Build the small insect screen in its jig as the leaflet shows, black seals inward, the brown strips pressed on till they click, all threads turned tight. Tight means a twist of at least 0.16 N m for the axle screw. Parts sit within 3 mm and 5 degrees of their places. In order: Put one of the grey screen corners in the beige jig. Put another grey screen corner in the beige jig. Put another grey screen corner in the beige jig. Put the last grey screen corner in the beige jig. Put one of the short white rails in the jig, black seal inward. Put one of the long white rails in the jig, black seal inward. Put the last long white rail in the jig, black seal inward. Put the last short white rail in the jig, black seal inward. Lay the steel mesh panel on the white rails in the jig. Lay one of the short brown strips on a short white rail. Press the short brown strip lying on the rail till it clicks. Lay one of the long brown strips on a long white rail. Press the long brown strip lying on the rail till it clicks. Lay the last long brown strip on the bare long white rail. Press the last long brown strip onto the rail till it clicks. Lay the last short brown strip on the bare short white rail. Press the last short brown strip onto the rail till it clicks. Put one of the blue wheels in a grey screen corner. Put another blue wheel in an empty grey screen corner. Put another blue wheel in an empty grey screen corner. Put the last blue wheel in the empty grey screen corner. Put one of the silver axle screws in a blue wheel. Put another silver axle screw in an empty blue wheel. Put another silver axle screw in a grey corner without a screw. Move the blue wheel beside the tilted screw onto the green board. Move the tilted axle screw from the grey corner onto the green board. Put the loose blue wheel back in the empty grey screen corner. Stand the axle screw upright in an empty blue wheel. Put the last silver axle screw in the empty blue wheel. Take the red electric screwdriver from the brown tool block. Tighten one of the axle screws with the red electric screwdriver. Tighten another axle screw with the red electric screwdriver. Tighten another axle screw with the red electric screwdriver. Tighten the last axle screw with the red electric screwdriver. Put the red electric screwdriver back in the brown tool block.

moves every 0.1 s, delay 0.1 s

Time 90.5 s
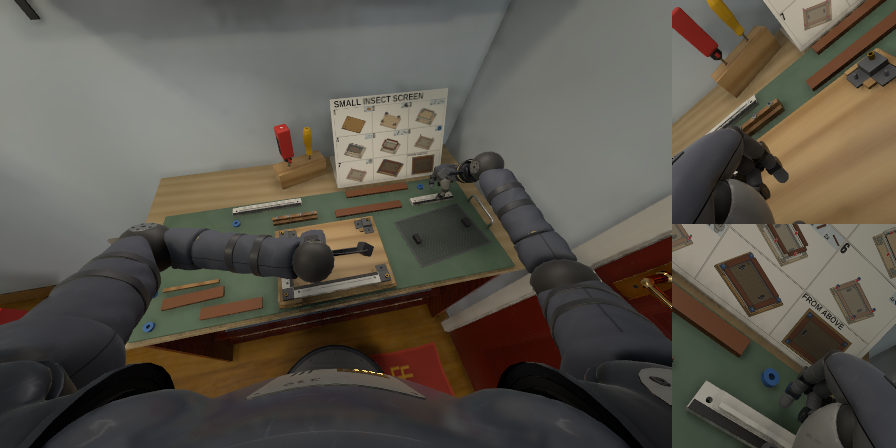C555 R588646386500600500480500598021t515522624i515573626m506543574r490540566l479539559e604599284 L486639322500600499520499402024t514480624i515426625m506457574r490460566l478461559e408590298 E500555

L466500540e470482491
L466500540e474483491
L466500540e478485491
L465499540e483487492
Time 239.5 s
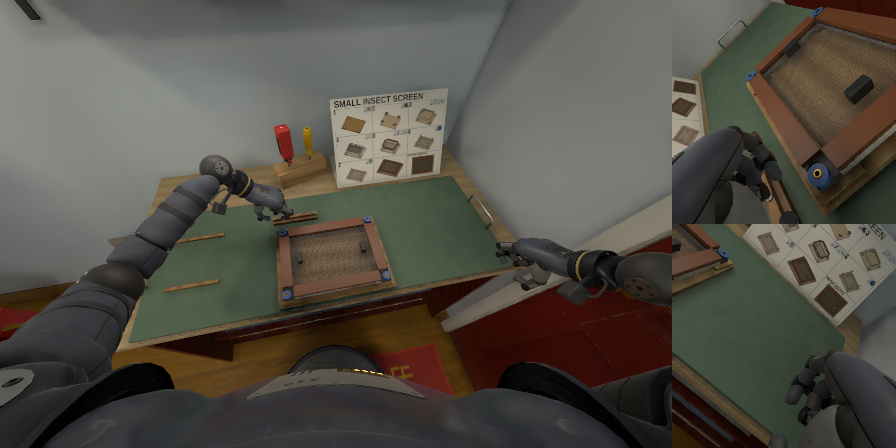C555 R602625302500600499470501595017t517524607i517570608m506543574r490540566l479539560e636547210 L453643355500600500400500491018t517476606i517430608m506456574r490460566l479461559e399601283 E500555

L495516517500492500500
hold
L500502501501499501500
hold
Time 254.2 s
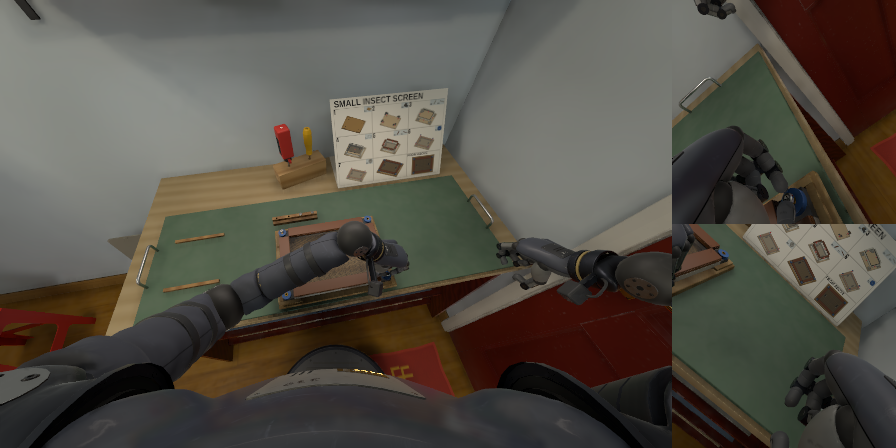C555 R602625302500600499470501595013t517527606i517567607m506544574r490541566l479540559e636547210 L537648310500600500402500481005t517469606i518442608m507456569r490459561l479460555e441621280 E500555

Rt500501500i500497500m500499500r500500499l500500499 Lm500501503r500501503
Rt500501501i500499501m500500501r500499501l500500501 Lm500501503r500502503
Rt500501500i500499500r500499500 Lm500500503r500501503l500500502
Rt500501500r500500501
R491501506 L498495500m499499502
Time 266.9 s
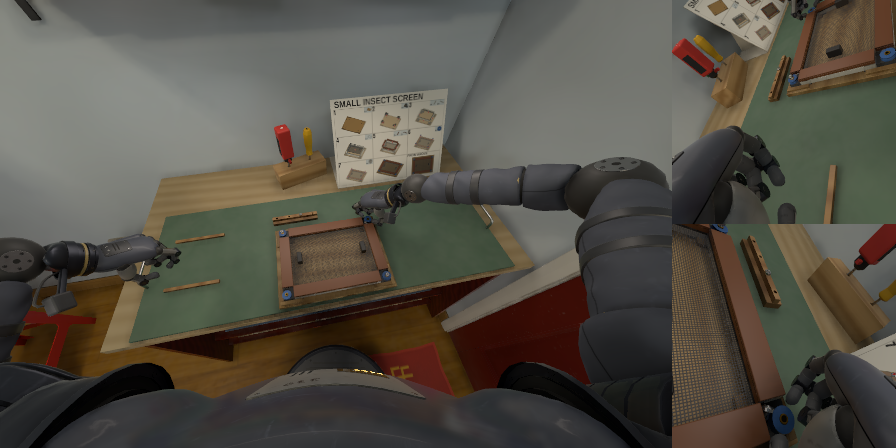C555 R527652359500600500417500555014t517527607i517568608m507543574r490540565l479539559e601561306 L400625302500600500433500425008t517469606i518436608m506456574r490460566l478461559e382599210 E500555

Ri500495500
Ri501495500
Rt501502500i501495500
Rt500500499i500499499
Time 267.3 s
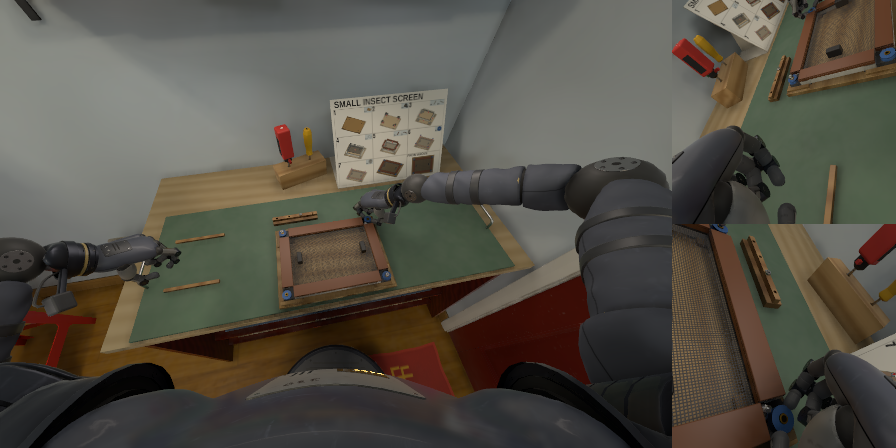C555 R527652359500600500417500555011t517528607i518563608m507543574r490540565l479539559e601561306 L400625302500600500433500425008t517469606i518436608m506456574r490460566l478461559e382599210 E500555

Rt500502498i500498498m500500498r500500498l500501498
Rt500503498i500497498m500500497r500500497l501500497
Rt501505499i501496499m500500497l501500497
Ri501495499m500500497r500500497l501500497
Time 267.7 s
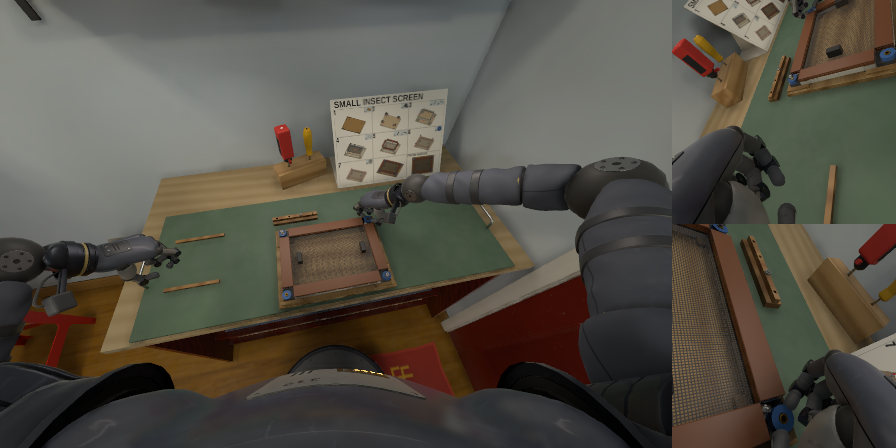C555 R527652359500600500417500555009t517529606i518563607m507543572r490540563l479539557e601561306 L400625302500600500433500425008t517469606i518436608m506456574r490460566l478461559e382599210 E500555

Rm500500497r500500497
Rt500505498i501494498m500500497l500500498
Rm500500497r500500497l500500498
R500499500m500500497l500500498
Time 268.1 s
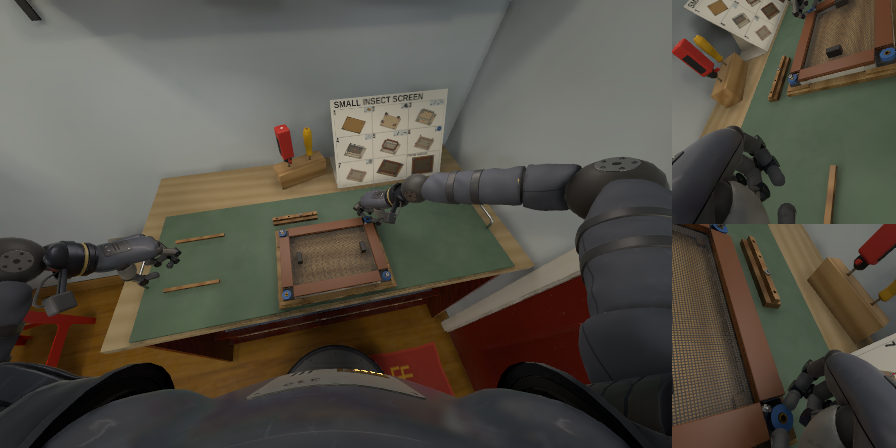C555 R527652359500600500417500555008t517529607i518563608m507544568r491540560l479539554e601561306 L400625302500600500433500425008t517469606i518436608m506456574r490460566l478461559e382599210 E500555

R500498500m500500497r499501497l500501498
R500497500i501493497m500500497
R500496500l500501499
R500495500m500501498r500501499l500501499
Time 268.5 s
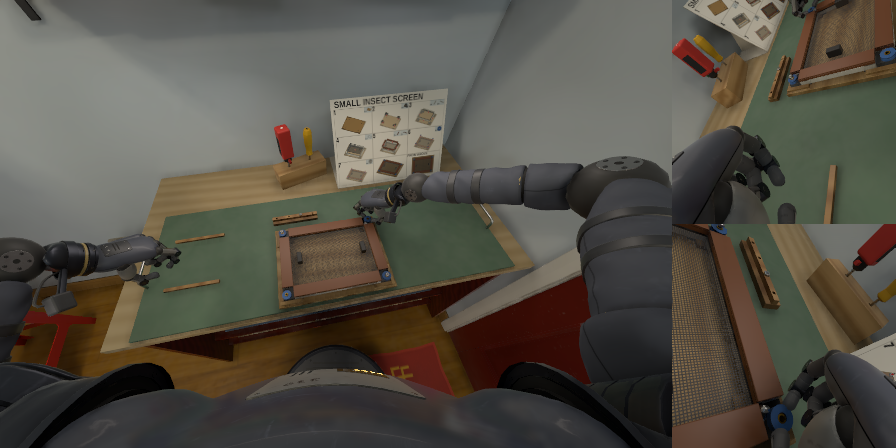C555 R527651359500600500417500555008t517530607i518563608m507544564r490541557l479540552e601560306 L400625302500600500433500425008t517469606i518436608m506456574r490460566l478461559e382599210 E500555

R500494500
R502492500
R505490501r500502499l500501499
R514492504
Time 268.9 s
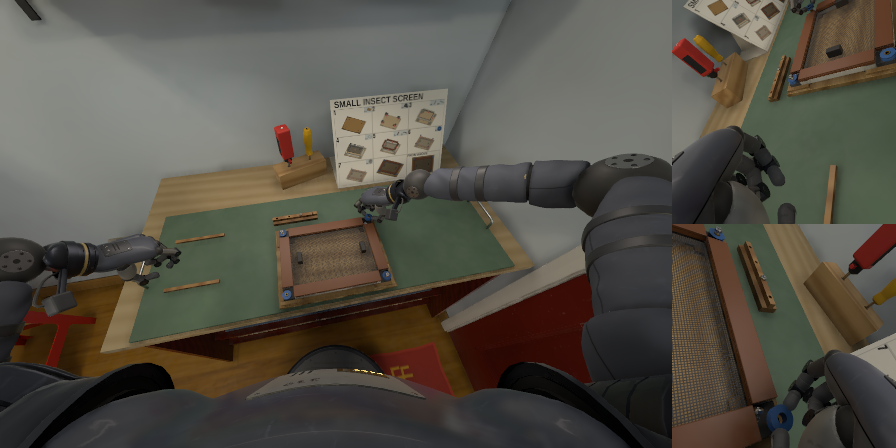C555 R528648359500600500417500555009t517530607i518563608m507545563r490542556l478541551e602559305 L400626302500600500433500425008t517469606i518436608m506456574r490460566l478461559e382599210 E500555

R523496507
R533501509
R539505511
R534511509e511512489
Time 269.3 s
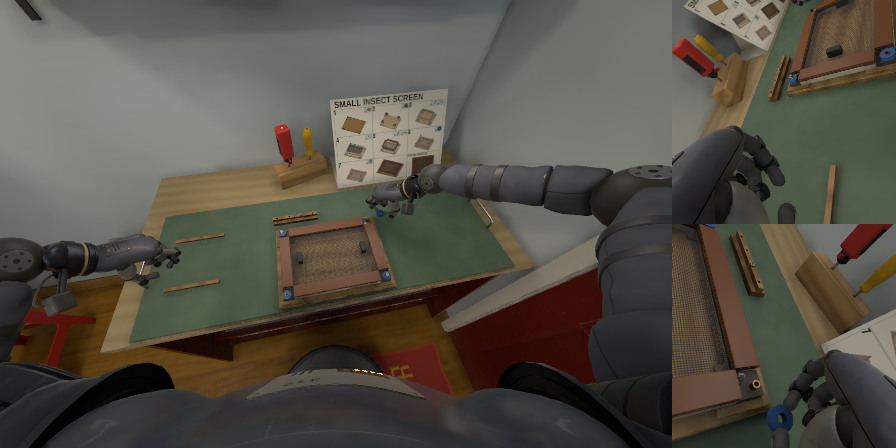C555 R542647363500600500417500555009t517530607i518563608m507545563r490543556l478542550e609562299 L400625302500600500433500425008t517469606i518436608m506456574r490460566l478461559e382599210 E500555

R524518506
R512519504
R504518502
R500515500
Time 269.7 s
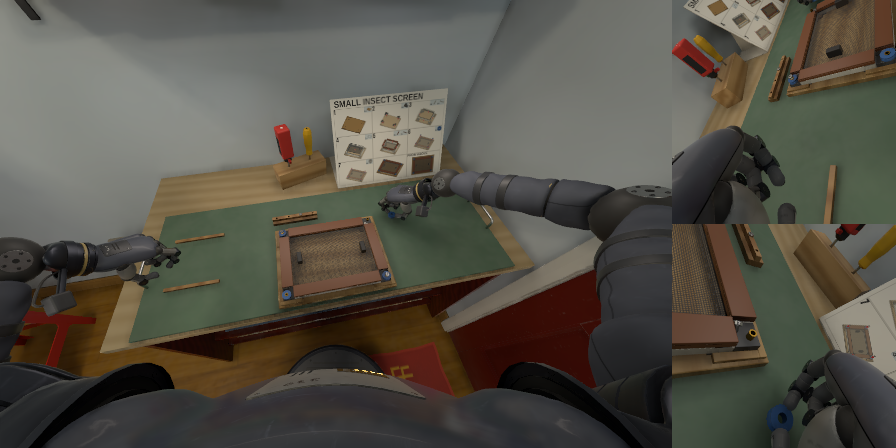C555 R548655365500600500417500555009t517530607i518563608m507545563r490543556l478542550e610568298 L400625302500600500433500425008t517469606i518436608m506456574r490460566l478461559e382599210 E500555

R500512499
R501506500
hold
R500501500
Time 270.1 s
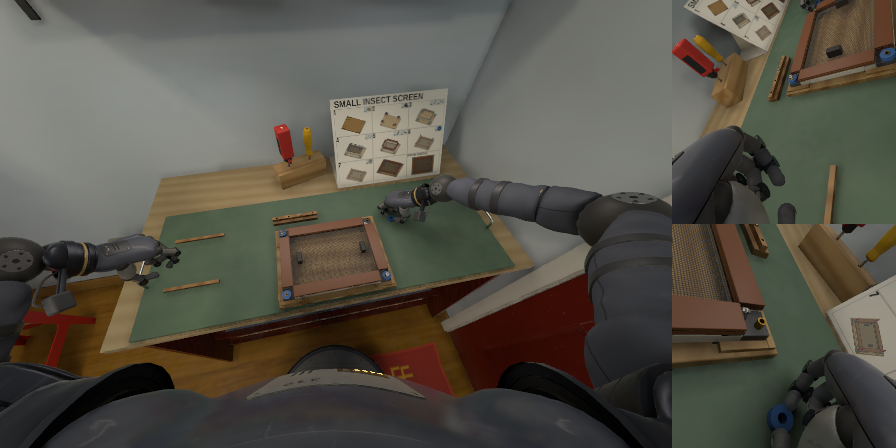C555 R548658365500600500417500555009t517530607i518563608m507545563r490543556l478542550e609570298 L400625302500600500433500425008t517469606i518436608m506456574r490460566l478461559e382599210 E500555

hold
Rt500504498
Rt500502499i500497499
Rt500499500i500501500
Rt500498500i500502500
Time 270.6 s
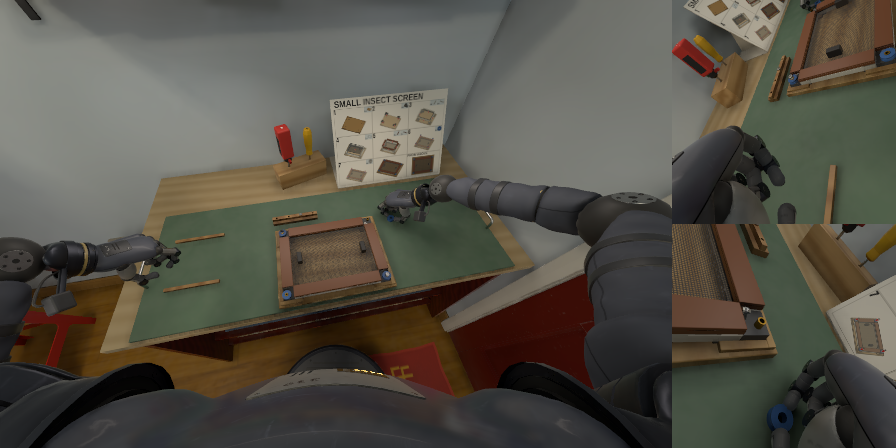C555 R548658365500600500417500555009t517530607i518563608m507545563r490543556l478542550e609570298 L400625302500600500433500425008t517469606i518436608m506456574r490460566l478461559e382599210 E500555

Rt500496501i500503500
Rt500495501i500504500
Rt499494500i499507500m500499504r500499502l500499501
Rt499496499i499506499m500500506r500498506l501498505
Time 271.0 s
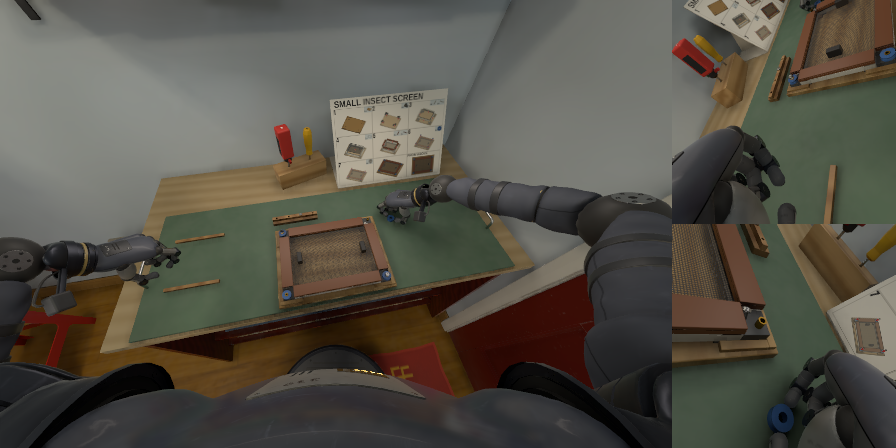C555 R548658365500600500417500555016t517525607i518567608m507545563r490543556l478542550e609570298 L400625302500600500433500425008t517469606i518436608m506456574r490460566l478461559e382599210 E500555

Ri499505499m500500506r500498504l500498504
Ri500502500m500500506r500497504l501499506
R500499500i500499500m500499505r500498504
R500492500501499501500i500499500l501500504
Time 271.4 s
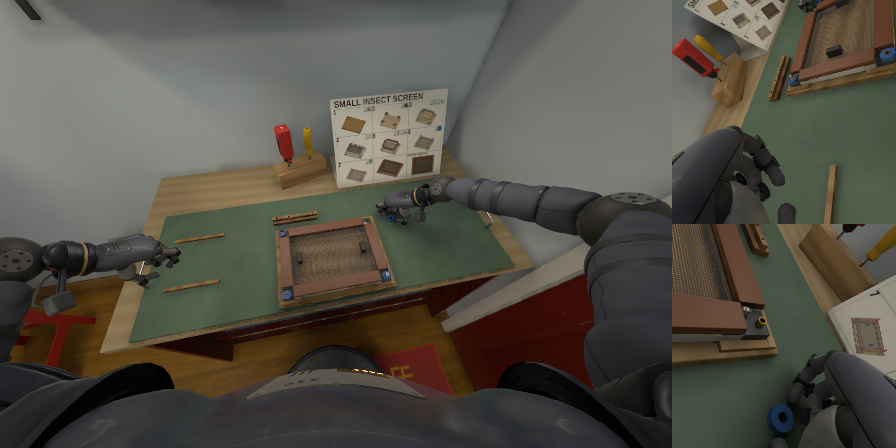C555 R548658365500600500417500555021t516522606i517573608m507544572r490540562l479539557e609570298 L400625302500600500433500425008t517469606i518436608m506456574r490460566l478461559e382599210 E500555

R500482500501496502500i500499500m499500502l500500502
R498475498502491504500r500500502
R495474496503486506500m500500501
R491478494504484507500r500501501e505504494
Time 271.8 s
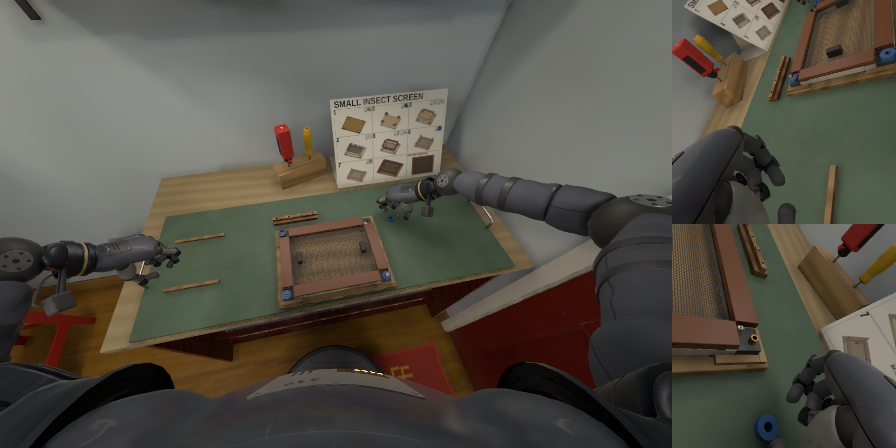C555 R548650365495600502412495547020t516522606i517572608m506543574r490539565l478539559e611569296 L400625302500600500433500425008t517469606i518436608m506456574r490460566l478461559e382599210 E500555

R485482492503484508500r500501501e501505497
R480488490502483508500e497510499
R478494489502483508500e493514502
R477498489502483509500e489515505
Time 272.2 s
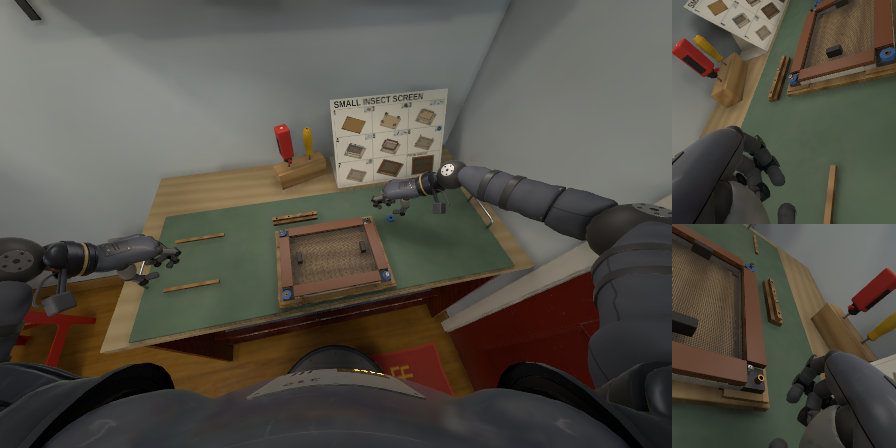C555 R539643360481598504404481520020t516522606i517572608m506543574r490540566l478539559e611573294 L400625302500600500433500425008t517469606i518436608m506456574r490460566l478461559e382599210 E500555

R476501489501483509500
R479507490500483509500
R482513492500484508500
R489512495500489506500
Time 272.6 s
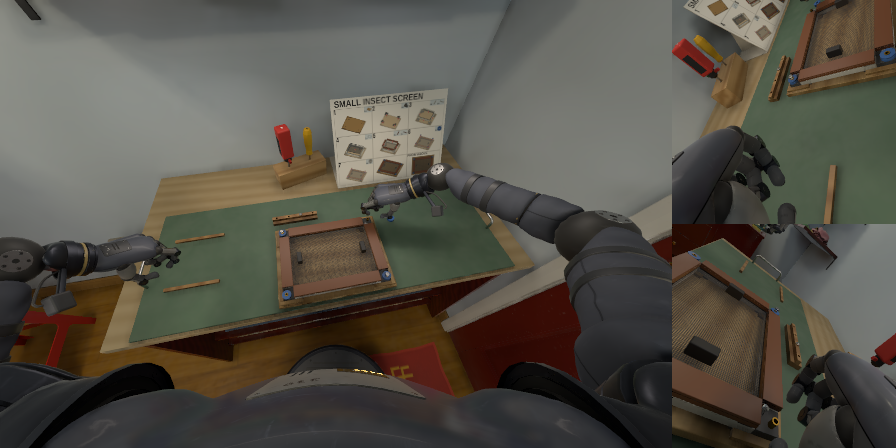C555 R530645356469595499405469498020t516522606i517572608m506543574r490540566l478539559e606579296 L400625302500600500433500425008t517469606i518436608m506456574r490460566l478461559e382599210 E500555

hold
R500500499500499500500
hold
R500500500
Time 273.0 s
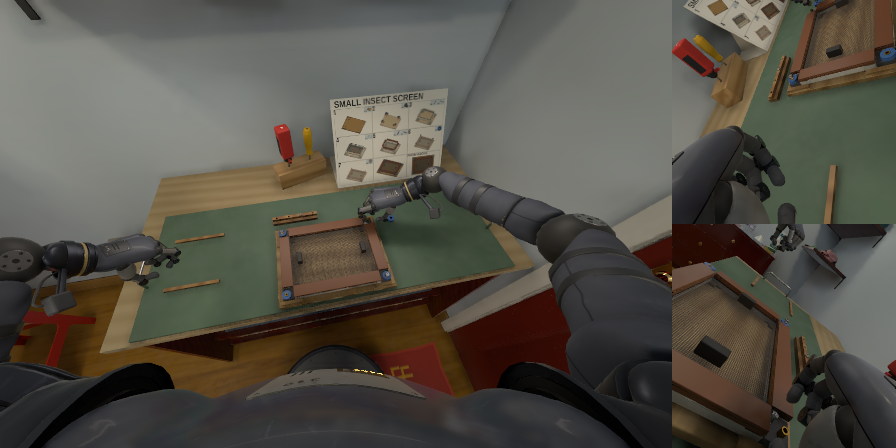C555 R528647355466594497407466491020t516522606i517572608m506543574r490540566l478539559e602583298 L400625302500600500433500425008t517469606i518436608m506456574r490460566l478461559e382599211 E500555

R500504500
R499510498
R499511498
R500508499
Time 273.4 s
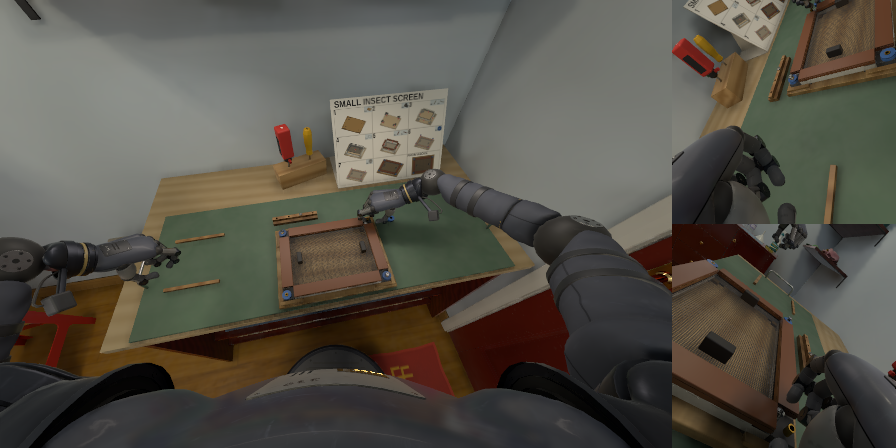C555 R527650354466594497406466491020t516522606i517572608m506543574r490540566l478539559e601585298 L400625302500600500433500425008t517469606i518436608m506456574r490460566l478461559e382599210 E500555

R502504500
R502503500
R503502501
R503502501
